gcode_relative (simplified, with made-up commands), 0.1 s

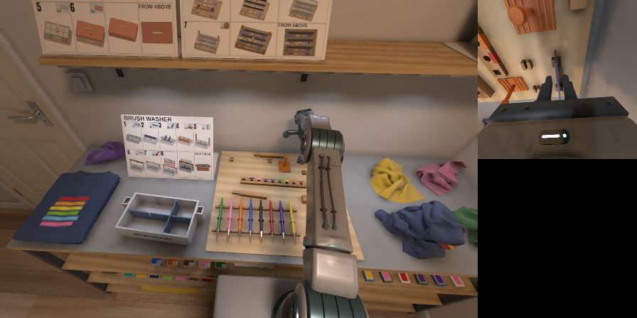R 754 -149 71, -1 -26 -97, 100 -2 0, 21. Base. Camera 4 154 801, 69 3 -72, 5 -100 0

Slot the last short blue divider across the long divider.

G91 G1 X0.7 Y-0.1 Z-6.3
